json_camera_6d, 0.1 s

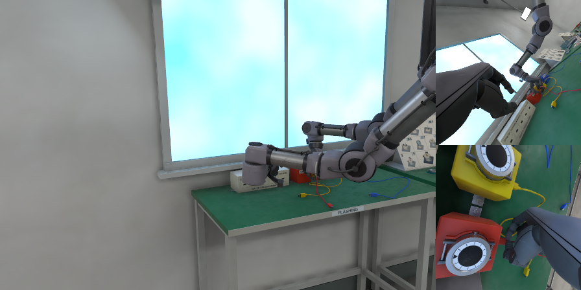R 410 151 1736, -59 80 -3, 80 59 -10, 0, tips 15 39 109, 21 52 110, 5 44 67, -12 42 60, -27 39 54. L 219 85 1403, 25 42 87, -42 86 -29, 9, tips 15 -29 124, 22 -63 126, 5 -43 74, -11 -40 66, -27 -38 60. Base. Camera 555, -4 -98 -21
{"right": {"position": [0.410, 0.151, 1.736], "rotation": [0.063, 0.089, 0.994, 0.803, 0.587, -0.103], "gripper": 0.000, "thumb": [0.015, 0.039, 0.109], "index": [0.021, 0.052, 0.110], "middle": [0.005, 0.044, 0.067], "ring": [-0.012, 0.042, 0.060], "little": [-0.027, 0.039, 0.054]}, "left": {"position": [0.219, 0.085, 1.403], "rotation": [0.872, 0.294, -0.392, -0.421, 0.859, -0.293], "gripper": 0.009, "thumb": [0.015, -0.029, 0.124], "index": [0.022, -0.063, 0.126], "middle": [0.005, -0.043, 0.074], "ring": [-0.011, -0.040, 0.066], "little": [-0.027, -0.038, 0.060]}, "base": [0.000, 0.000, 0.000]}

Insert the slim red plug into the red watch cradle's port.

{"right": {"position": [0.409, 0.149, 1.740], "rotation": [0.064, 0.087, 0.994, 0.803, 0.587, -0.103], "gripper": 0.000, "thumb": [0.016, 0.044, 0.106], "index": [0.021, 0.048, 0.108], "middle": [0.005, 0.044, 0.066], "ring": [-0.012, 0.042, 0.060], "little": [-0.027, 0.039, 0.054]}, "left": {"position": [0.219, 0.085, 1.403], "rotation": [0.872, 0.294, -0.392, -0.421, 0.859, -0.293], "gripper": 0.009, "thumb": [0.014, -0.029, 0.124], "index": [0.022, -0.063, 0.126], "middle": [0.005, -0.043, 0.073], "ring": [-0.011, -0.040, 0.066], "little": [-0.027, -0.037, 0.059]}, "base": [0.000, 0.000, 0.000]}
